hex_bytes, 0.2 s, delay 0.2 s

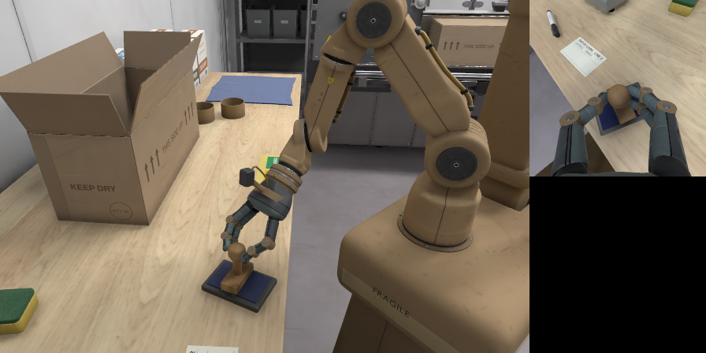R -44 431 477, -53 64 -56, -70 5 72, 21, tips 0 -18 122, 10 18 123, -10 17 123. Camera 514, 0 52 85, 100 1 0

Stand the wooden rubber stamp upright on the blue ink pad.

800800800800800800CAC80079682080085A81A800855819
